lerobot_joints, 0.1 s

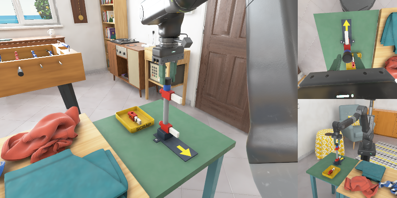R joints 34 36 66 0 79 164, 485 -362 264, 0 0 -100, 30 95 0, 39. Torso joints 411. Base. Camera 183 185 493, 52 -73 -44, -82 -58 -1
{"j1.pos": 33.7, "j2.pos": 35.8, "j3.pos": 65.8, "j4.pos": -0.1, "j5.pos": 78.6, "j6.pos": 163.7, "grip.pos": 35, "t1.pos": 410.7, "forward.pos": 0.0, "left.pos": 0.0, "turn_left.pos": 0.0}

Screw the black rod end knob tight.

{"j1.pos": 33.6, "j2.pos": 35.6, "j3.pos": 66.0, "j4.pos": -0.1, "j5.pos": 78.3, "j6.pos": 138.4, "grip.pos": 42, "t1.pos": 410.7, "forward.pos": 0.1, "left.pos": 0.2, "turn_left.pos": 0.0}
